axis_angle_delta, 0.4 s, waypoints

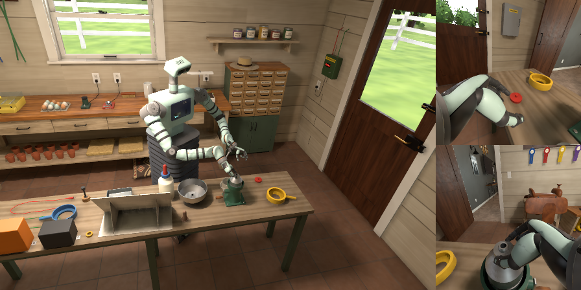R 626 -31 216, 57 45 -69, 62 -78 1, 22, tips 13 15 104, 13 62 105, 5 38 53. L 498 228 141, 60 -50 -63, -64 -77 0, 30, tips 13 -10 104, 12 -69 105, 5 -36 62. Base. Camera 1333 -1122 1274, -53 66 -54, 76 65 5

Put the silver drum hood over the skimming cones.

right position: 0.0 0.0 -0.6; gripper: 0.7; thumb: 0.1 1.4 -0.3; index: 0.1 -1.3 -0.2; middle: 0.0 0.0 0.0
left position: 0.0 -0.1 0.0; rotation: 0.27 -0.04 -0.96 0.4; gripper: 2.9; thumb: 0.0 -0.1 0.0; index: 0.0 0.0 0.0; middle: 0.0 0.0 0.0
base: 0.0 0.0 0.1
